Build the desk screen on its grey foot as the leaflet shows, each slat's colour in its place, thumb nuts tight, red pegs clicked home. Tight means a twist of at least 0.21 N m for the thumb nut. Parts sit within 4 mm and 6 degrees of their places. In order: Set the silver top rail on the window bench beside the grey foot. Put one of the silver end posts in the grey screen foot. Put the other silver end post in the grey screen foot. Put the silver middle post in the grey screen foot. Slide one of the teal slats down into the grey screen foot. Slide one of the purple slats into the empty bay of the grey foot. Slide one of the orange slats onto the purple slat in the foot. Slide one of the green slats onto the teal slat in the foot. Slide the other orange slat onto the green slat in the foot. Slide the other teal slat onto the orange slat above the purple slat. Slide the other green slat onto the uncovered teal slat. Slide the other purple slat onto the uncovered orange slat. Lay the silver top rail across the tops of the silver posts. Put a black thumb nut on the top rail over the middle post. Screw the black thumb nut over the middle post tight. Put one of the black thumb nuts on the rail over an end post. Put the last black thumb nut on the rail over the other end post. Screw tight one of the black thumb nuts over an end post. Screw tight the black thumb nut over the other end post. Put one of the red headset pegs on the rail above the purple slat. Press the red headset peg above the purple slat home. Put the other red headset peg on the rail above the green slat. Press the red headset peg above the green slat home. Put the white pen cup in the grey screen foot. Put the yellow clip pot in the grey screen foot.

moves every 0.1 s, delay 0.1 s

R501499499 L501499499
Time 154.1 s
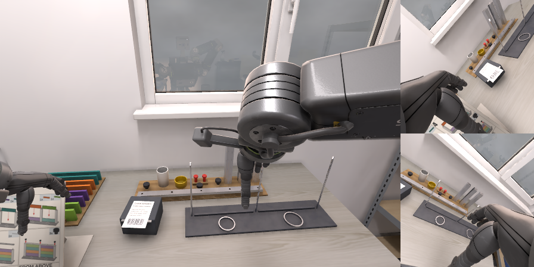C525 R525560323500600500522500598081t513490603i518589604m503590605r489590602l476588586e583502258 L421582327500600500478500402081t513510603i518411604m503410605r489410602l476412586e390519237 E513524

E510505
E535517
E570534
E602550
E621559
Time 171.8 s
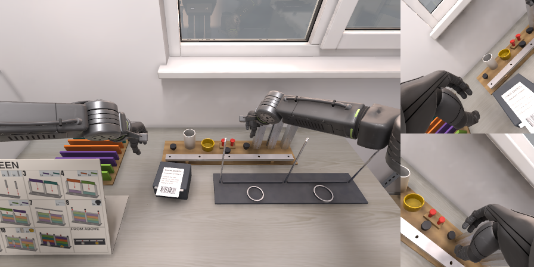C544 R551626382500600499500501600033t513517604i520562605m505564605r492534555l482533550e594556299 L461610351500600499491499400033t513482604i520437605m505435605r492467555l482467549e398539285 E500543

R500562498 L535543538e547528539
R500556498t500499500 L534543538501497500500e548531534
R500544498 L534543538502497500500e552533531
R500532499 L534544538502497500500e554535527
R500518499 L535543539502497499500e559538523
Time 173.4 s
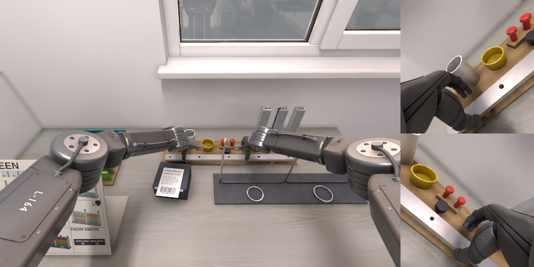C544 R551654382500600500501500600040t513513605i520565605m505566605r492534556l482533550e585573301 L488654382500600500499500400040t513487604i520435605m505434605r492467556l482467550e445574307 E500543

hold
R499499498
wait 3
R499505498 L499505498
R499510498 L499510498
R499514498 L500514498501499499500
R500513498 L500514498
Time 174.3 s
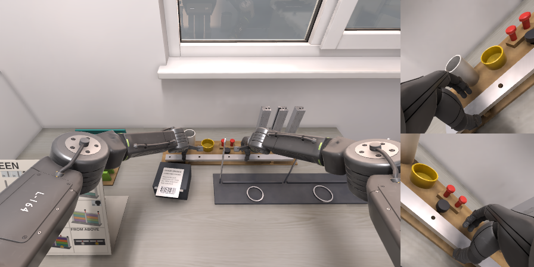C544 R551656381500600500501500600040t513513605i520565605m505566605r492534556l482533550e584574301 L488656382500600500499500400040t513487604i520435605m505434605r492467556l482467550e446575307 E500543

R500509498 L500509498
R500505498 L499504498500500500500
L499500498
hold
hold
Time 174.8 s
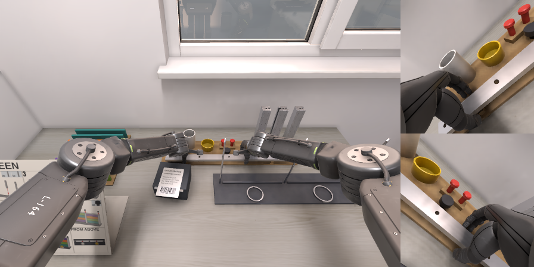C544 R551660381500600500501500600040t513513605i520565605m505566605r492534556l482533550e583577301 L489659382500600500500500400040t513487604i520435605m505434605r492467556l482467550e448578306 E500543

hold
hold
L499499498
L498499498
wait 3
Rt500503500i500497500m500497500 Lt500497500i500503500m500503500
Rt500505500i500495500m500495500 Lt500494500i500505500m500505500
R500500498t500505500i500495500m500495500 L499500498i500505500m500505500
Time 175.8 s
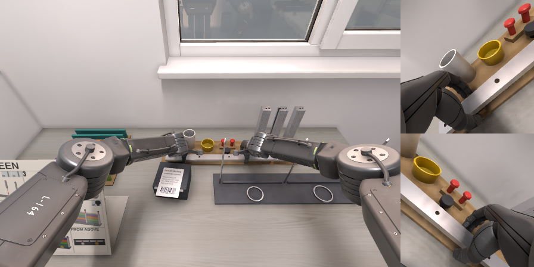C544 R551660381500600500501500600039t513513605i520565605m505565605r492534556l482533550e583577301 L488660382500600500500500400039t513486604i520435605m505435605r492467556l482467550e447578306 E500543

Rt500505500i500495500m500495500 Lt500495500i500505500m500505500
Rt500505500i500495500m500495500 Lt500496500i500501500m500505500
Ri500495500m500495500 Lm500505500
Rt500505500i500499500m500495500 Lt500501500m500505500
Rt500504499i500498499m500498499 Lt500497499i500504499m500502499
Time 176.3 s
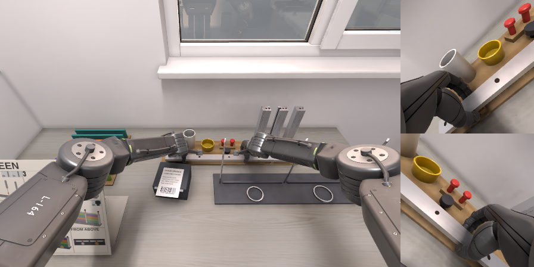C544 R551660381500600500501500600026t513520605i520558606m505558606r492534556l482533550e583577301 L488660382500600500500500400027t513480605i520439606m505442606r492467556l482467550e447578306 E500543

R499499499t501511497i499495498m500496498r500500498l501500498 Lt501489497i500508498m500504498r500500498l501500498
Rt501518495i499491498m500493497 Lt501481495i499511498m500506497
Rt501518495i499491498m500492497r500500497 L500499498m499508497r500500497
Rt501518495i499490498m500491497l501500498 Lt501485496i499511497m499510496l501500498
Rr500500498 Lt502487496m499511496r500500498
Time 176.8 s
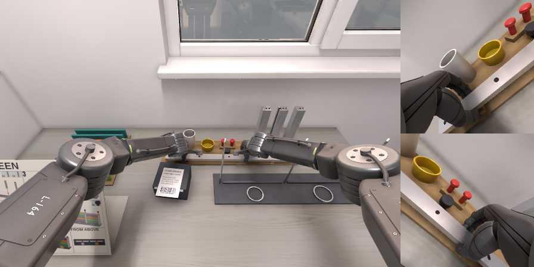C544 R551660381500600500501500600023t513521604i520557605m506557605r492534553l482533549e583577301 L488660382500600500500500400024t513477604i520440606m505441605r492467553l482467548e447578306 E500543

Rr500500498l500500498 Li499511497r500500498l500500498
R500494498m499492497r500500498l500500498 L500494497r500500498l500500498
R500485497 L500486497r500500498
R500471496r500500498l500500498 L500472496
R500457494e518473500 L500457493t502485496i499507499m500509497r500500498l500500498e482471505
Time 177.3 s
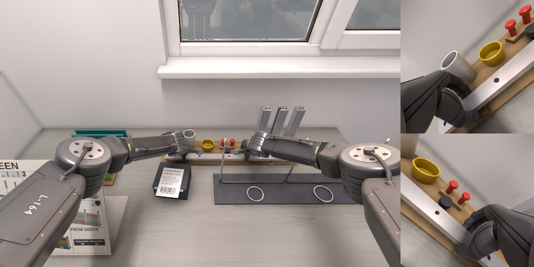C544 R551658381500600500501500600023t513521604i520557605m505557605r492534551l482533546e583576300 L488658382500600500500500400023t513478604i520443605m505442605r492467551l482467546e446577306 E500543

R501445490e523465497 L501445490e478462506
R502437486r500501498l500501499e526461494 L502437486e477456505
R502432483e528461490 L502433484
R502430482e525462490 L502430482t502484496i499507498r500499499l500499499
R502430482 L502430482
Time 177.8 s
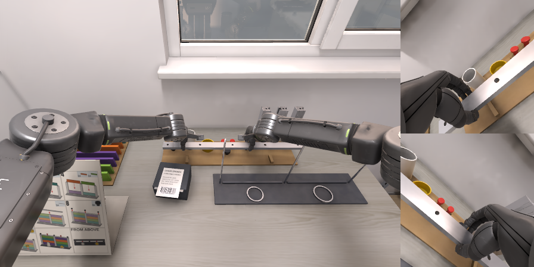C544 R552635377500600501501499600023t513521604i520557605m505557605r492534548l482534544e594563298 L489635377500600501500501400023t513478604i520443605m505443605r492467549l482467544e437562307 E500543

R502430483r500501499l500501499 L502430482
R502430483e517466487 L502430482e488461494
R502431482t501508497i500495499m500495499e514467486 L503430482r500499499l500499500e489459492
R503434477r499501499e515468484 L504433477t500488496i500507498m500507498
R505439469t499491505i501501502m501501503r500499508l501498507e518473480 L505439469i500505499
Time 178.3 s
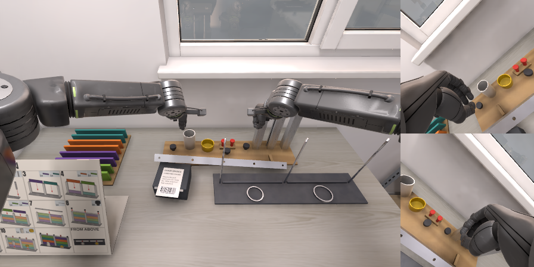C544 R553606370500600501501499600000t514538600i519547603m505548602r492535547l482535543e603548292 L490606371500600501500501400002t515464601i519449603m505451602r492466548l482466543e429544305 E500543

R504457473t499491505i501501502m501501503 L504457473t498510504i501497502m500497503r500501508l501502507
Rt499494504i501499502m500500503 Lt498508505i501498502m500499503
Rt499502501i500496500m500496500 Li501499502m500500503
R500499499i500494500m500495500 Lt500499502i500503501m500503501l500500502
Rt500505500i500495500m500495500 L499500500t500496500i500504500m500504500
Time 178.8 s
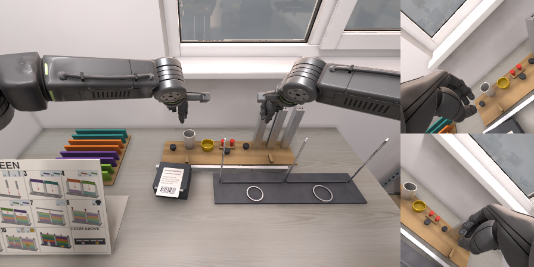C544 R554592363500600500501500600001t513532604i520546605m505546605r492534555l482533550e608541287 L491592364500600501500501400007t512470604i520450605m505451605r492466555l483467550e425534302 E500543

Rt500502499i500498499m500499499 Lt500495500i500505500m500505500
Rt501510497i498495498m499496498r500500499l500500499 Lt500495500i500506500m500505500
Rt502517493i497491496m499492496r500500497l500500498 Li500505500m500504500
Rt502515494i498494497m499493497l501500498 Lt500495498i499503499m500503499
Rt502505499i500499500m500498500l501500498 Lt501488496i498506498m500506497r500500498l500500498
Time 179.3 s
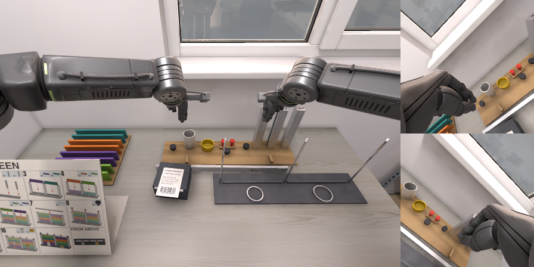C544 R554592363500600500501500600000t511537604i519540605m505542604r492534554l482533549e609541286 L491592363500600500500500400000t513465605i520456606m505457606r492466555l482467550e425534302 E500543

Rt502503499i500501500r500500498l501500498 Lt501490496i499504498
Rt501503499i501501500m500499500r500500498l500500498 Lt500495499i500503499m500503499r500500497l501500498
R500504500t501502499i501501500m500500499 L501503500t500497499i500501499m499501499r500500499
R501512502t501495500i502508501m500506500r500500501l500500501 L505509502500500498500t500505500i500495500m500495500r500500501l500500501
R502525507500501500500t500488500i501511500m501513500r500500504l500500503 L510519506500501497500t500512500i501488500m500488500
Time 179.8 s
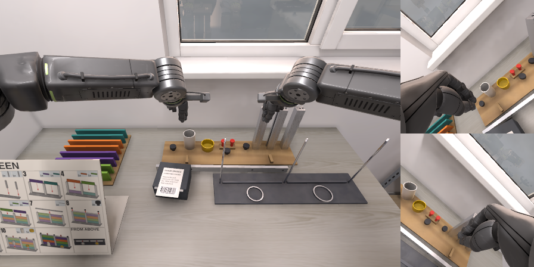C544 R554593363500600500501500600000t512535604i520540605m505543605r492534551l483533546e609541286 L491593364500600500500500400000t513464605i520457605m505457605r492466553l483467548e425534302 E500543

R504539511t500486501i501517501m501514501 L515529509500501495500t500515500i500486500m500486500
R505549513t501489500i500515500l500500502 L519539512500501494500r500500501l500500501
R505556512500501500500i500509499l500500501e490524512 L521546513500501493500l500500501e520532512
R503558509t501498500l500500501e489525512 L520550512501501494500e520533510
R502557506501501500500e489525511 L516551510501501495500e519533508
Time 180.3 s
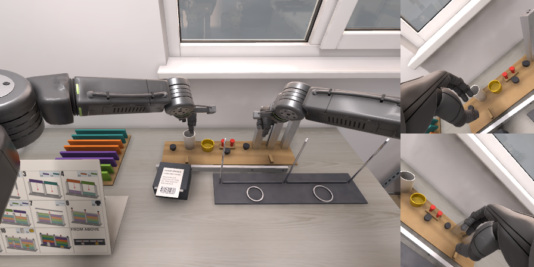C544 R556611368500600500502500600024t513521604i520558605m506557606r492534555l482533549e607548290 L499607368508600499498499400023t513478604i520442605m505443605r492466555l482467550e430543306 E500543

R501555503 L511551506501501496500e517534507
R501553501e491517506 L506550503e513532504
R500552499e489528507 L502549501e512532503
R499551498 L500548499e511530501
R499551499 L500547499e512529500
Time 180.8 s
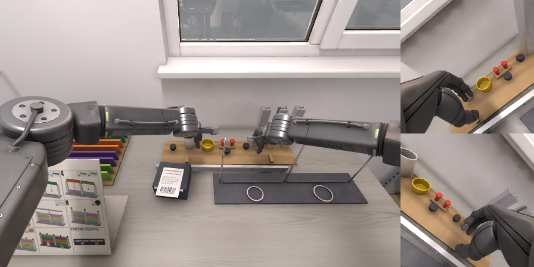C544 R557634369500600500502500600024t513521605i520558605m506558606r492534555l482533550e602557293 L503628371512599500497500400024t513479604i520442605m505442605r492466555l482467550e437556308 E500543

R499549499 L499548498
R500544499 L499547499
R499534499 L499545499
R500523498 L499538498
L499530498
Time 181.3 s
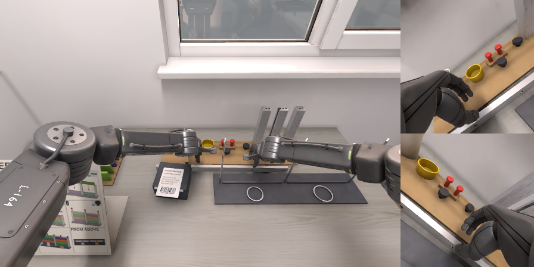C544 R557653369500600500502500600024t513521605i520558605m506558606r492534555l482533550e598570295 L503648371512599500497500400024t513479604i520442605m505442605r492466555l482467550e441569307 E500543

L499519498
hold
R499499499
hold
hold
hold
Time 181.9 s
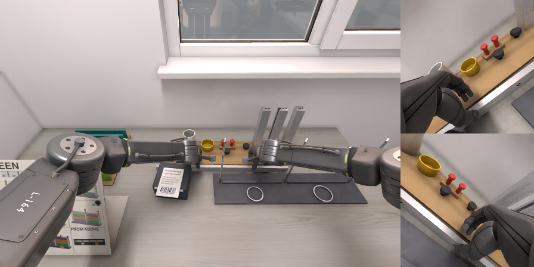C544 R557655369500600500503500600024t513521605i520558605m506558606r492534555l482533550e597572295 L503655371512599500497500400024t513479604i520442605m505442605r492466555l482467550e444575306 E500543

R500505499 L499506499
R500511499 L499512499500500499500
R500516499 L499517499e510511498
R499516499 L499516499
R499511498 L500511499
hold
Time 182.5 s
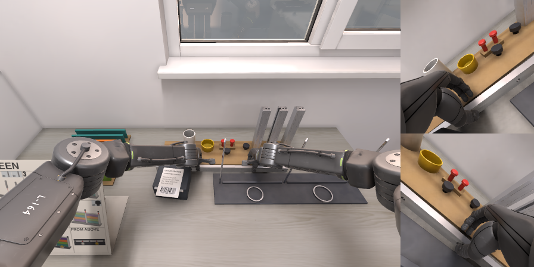C544 R557660369500600500502500600024t513521605i520558605m506558606r492534555l482533550e595575295 L503660371512599500497500400024t513479604i520442605m505442605r492466555l482467550e446578306 E500543

hold
hold
Rt500504500i499499501m500496500 L499500498t500497500i500502500m500503500
R500500499t500506500i499497501m500494500 Lt500494500i500505500m500505500
Rt500506500i500496501 L499500499m500505500
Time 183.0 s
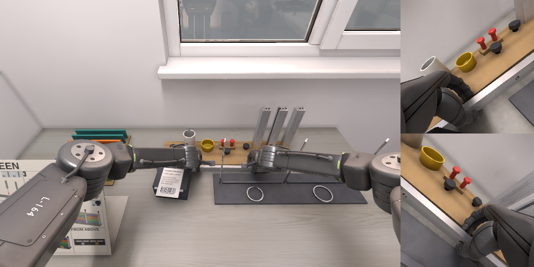C544 R557661369500600500502500600022t513522605i520557605m506556606r492534555l482533550e595576295 L503662371513599500497500400022t513478605i520443605m505444605r492466555l482467550e447579306 E500543

R499500499t500505500i500494500m500494500 L499500499t500495500i500505500m500505500
Rt500505500i500493500m500494500 Lt500496500i500505500m500505500
Rt500505500i500493500m500494500 Lt500501500i500505500m500505500
Rt500501500i500493500m499500499 Li500505500m500505500
Rt500503499i500497499m499497499 Li500505500m500500499
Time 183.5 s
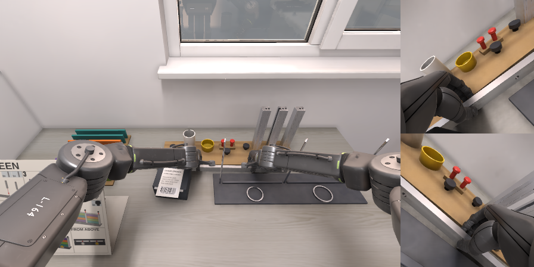C544 R557662369500600500502500600009t513528605i520550606m506549607r492534555l482533550e595576295 L503662371513599500497500400011t513474605i520450605m505451606r492466555l482467550e447579306 E500543

Rt501514495i499494497m499493496l500500499 Li500506500
Rt502524490i498490495m499488494r499500497l500500498 Lt500498500i500502500m500501500
Rt503529486i497487494m499486493 Lt501487496i498505497m500507498l500500499
Rt503528487l501500498 Lt502477492i497509496m499511496r500500498l500500498
Rr500500498l501501498 Lt503472488i497512494m499513494l501500498
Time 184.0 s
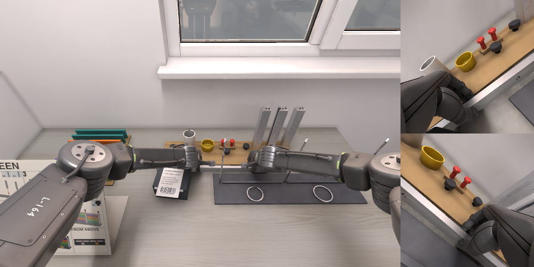C544 R557662369500600500502500600006t512529604i520548605m503548605r491534553l482533548e595576295 L503662371513599500497500400008t513474605i520453605m506453605r492466555l482467549e447579305 E500543

Rr500500498 Lr500500497l501500498
Rm502486493r500500498l500500498 Li497514494m499513493l501499498
Lr500500498
R500496499r500500498l500500498 L499496499r500500498l500500498
R499491500 L499491499
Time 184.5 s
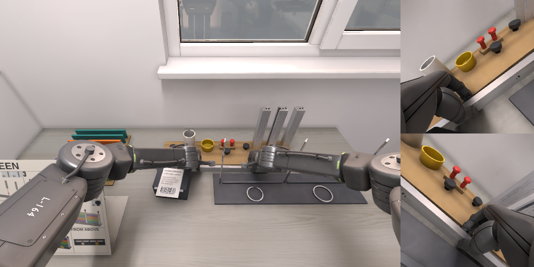C544 R557662369500600500502500600006t512529604i520548605m508548606r491534550l482533546e595576295 L503662371512599500497500400006t513472604i518454605m508454605r492466551l483467546e447579305 E500543

R499486501 L499487500i499513494m496513493r499500498l500500498
R499483501t504527488r500501498l500501499 L499483501
R500483501e501488503 L500483501
R500484500 L500483501r500499498l500499499
R499487500 L500487500
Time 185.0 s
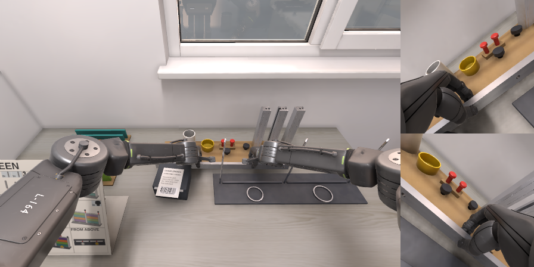C544 R557657370500600500503500600006t512529605i520548605m508547605r492535548l482534544e596573295 L503657371512599500497500400006t514472604i520454605m508454605r491467549l482467544e445576306 E500543

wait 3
Rt505527487m496486492r500501499l500501499 Li497512495r500499499l500499499
hold
R499497499t505526488i498489495 L499497498t502476490i498511495
R499490499t505523490i498490496m497487493 L499489499t502478491m496512493r500499500
R499480499500500499500t505522491m497488494 L499480499t501480492i499510496m496512494
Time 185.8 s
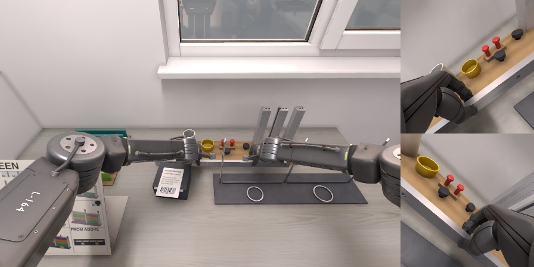C544 R557654370500600500502500600006t512529604i520548605m507548605r492536547l481535543e597571295 L503654372512599500497500400006t513472604i519453605m508454605r492465547l482465543e444574307 E500543

R499467499t505521492i499491497 L500466499t501481493i498509497m498511495e493478504
R499456498t505520492i499492497m497489494 L500455498i498508497m503508496e490470504
R499447498t505519492m498489494 L499447498t502482493e489466504
R499443499 L499443498t501483494e488465502
R499442499t505519493m499490495 L500442498m500509495e490466501
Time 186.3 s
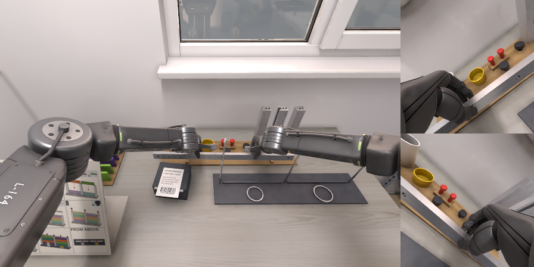C544 R557641370501600500502500600006t513529605i520548605m505548606r492536547l481535543e600563294 L503641372512599500497500400007t513473604i520453606m505453605r492464547l482465543e440565308 E500543

R499441499 L500441499
R499441499t505519493i498493497 L500441499
R499441499 L500442498i499507497
R498441499 L500441498e495470497
R498441498t505518493i499493498e502474495 L500442497t500483494e496469496
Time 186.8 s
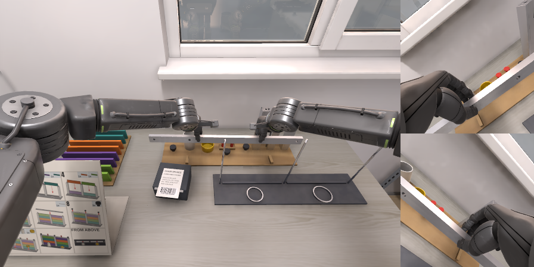C544 R557618370501600500502500600007t513529605i520548605m505548606r492536547l481535543e604552292 L503618372512599500497500400007t513473604i520453605m506454605r492464547l482465543e435552308 E500543

R499443491e504474493 L500443491e495469494
R499447482e508475489 L500448482499500500500e492472493
R500464464499500500500e516484482 L501464464e487477492
R501483449498500500500e522493476 L502484449498500500500e484484492
R504506441496500500500e525502474 L506507441496500500500e488494495
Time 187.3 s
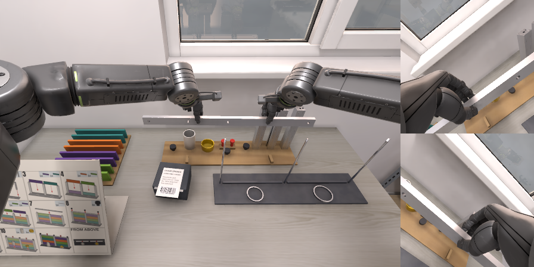C544 R557595365501600500502500600007t513529605i520548606m505548606r492536547l481535543e608542287 L503596367512599500497500400007t513473604i521453605m506453605r492464547l482465543e432539305 E500543

R508523442493500500500 L509523441494500500500e495503499
R512538451490500501500 L513539450491500500500e506513505
R516550460488500501500 L516549459488499500500
R517555467487500500500 L518556465487499500500
R518558469487500500500 L519558468486499500500
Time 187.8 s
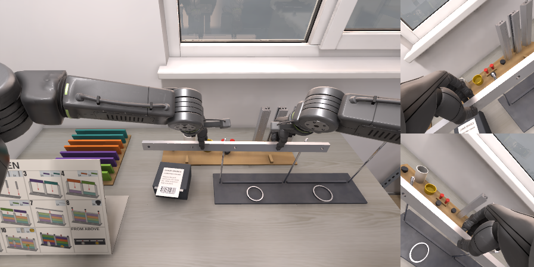C544 R561605344500600491502509600007t513529605i520548606m505548606r492536547l481535543e618545277 L507605346512599491498491400007t513473604i521453605m506453605r492464547l482465543e430540305 E500543

R518558470487500500500 L519558468487500500500e523532509
R518558469487500500500e505518494 L519557468487500500500
R518558469487499500500e504518496 L519557468487500500500
R518558469487500500500e502516497 L519557469487499500500
R518558470487500500500e499518501 L519556470488499500500
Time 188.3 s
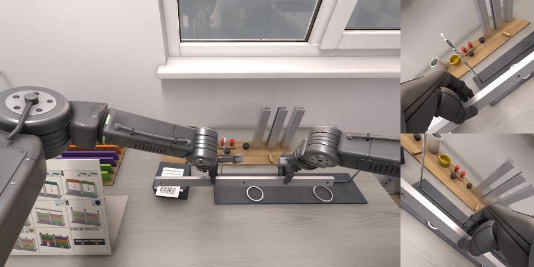C544 R568629331500596473501527596007t513529605i520548606m505548606r492536547l481535543e621553273 L514629332511595472499472404007t513473604i521453605m506453605r492464547l482465543e439553309 E500543

R517557472487500500500 L518555471488499500500
R514552478490500500500 L514550476491500500500
R509545484493500500500 L509544483494500499500
R504536491 L504535490497500499500
R501527495 L501526495
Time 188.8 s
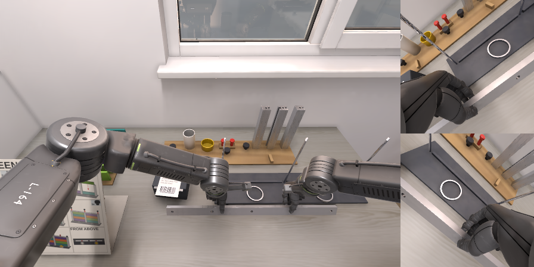C544 R575651320500591457501543591007t513529605i520548606m505548606r492536547l481535543e621560273 L521651321511590458500457409007t513473604i521453605m506453605r492464547l482465543e448569308 E500543

R499515498500500500500 L500515498
R499507499
R499501499
Lt501484494
hold
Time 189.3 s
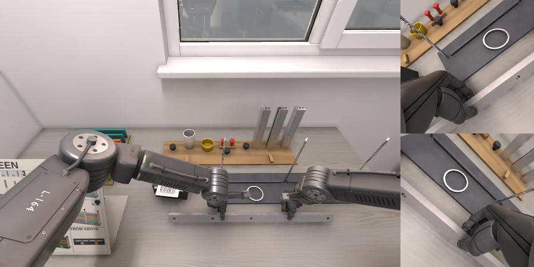C544 R576658319500590456500544590007t513529605i520548606m505548606r492536547l481535543e619563275 L522658320512589457500456410007t513473604i521453605m506453605r492464547l482465543e449574307 E500543

hold
R499502500 L499501500
R499505500 L500504500
R499507500 L500507500
R499506500 L500507500e505502499
hold
R499501500
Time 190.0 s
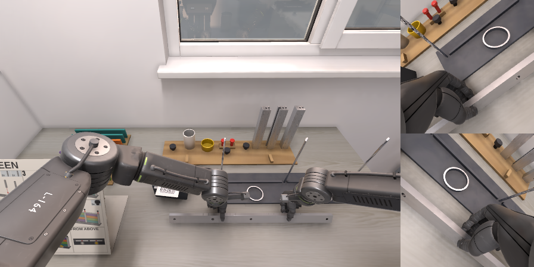C544 R576661320500590456500544590007t513529605i520548606m505548606r492536547l481535543e619565275 L522661320512589457500456410007t513473604i521453605m506453605r492464547l482465543e450575307 E500543

hold
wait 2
R499500499t502509498i499496499m500495498 L500500499t501492498i499504499m499505498
Rt501500500i500499500m500499500 Lt499500500i500501500m500501500
R499500498t500499500i500501500m500501500 Lt500501500i500499500m500499500
Rt500499500i500502500m500502500 Lt500501500i500498500m500498500
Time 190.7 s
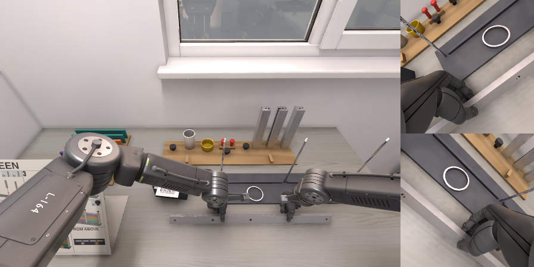C544 R576662320500590456500544590009t512527605i520548606m505548606r492536547l481535543e619565276 L522662320512589457500456410009t513475605i521453606m506453605r492464547l482465543e451575307 E500543

R499500501t501499500i500503500m500503500 L499500501t500501500i500497500m500497500
R499500503t501498500i500503500m500503500 L499500503t500502500i500497500m500497500
R499499505t500493500i500509500m500509500r500500502l500499503 L498499505t500508500i500490500m500490500r500500501l500501503
R499499506i500509500m500509500r500499503l500499502 L498499506t500506500i499491500m500490500r500502505
R499498506m500507499r500498506l501498505 L498498506t500504500i500492500l501502505
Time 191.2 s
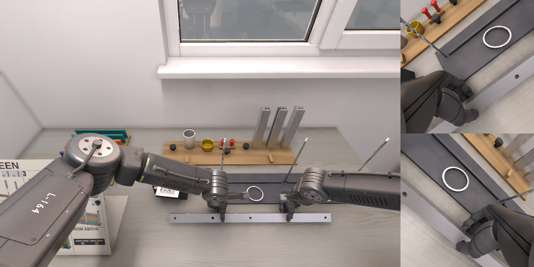C544 R576662321500590456501544590020t513522605i520555606m505555606r492536548l481535544e618565276 L522662321512589457500456410021t513479605i521445606m506446605r492464548l482465544e451576307 E500543

R499498506r500500504l500499502 L499499505i499496500m499497500r500501503l500501503
R499497506r500500503l501498503 L499498506i499499500r500500502l500500502
R499496507r500500502l501499502 L499496507r500500502l500500501
R499489507l501499502 L499489507r500501502l500500501
R499483505r500500502 L499483506r500500502l500500501
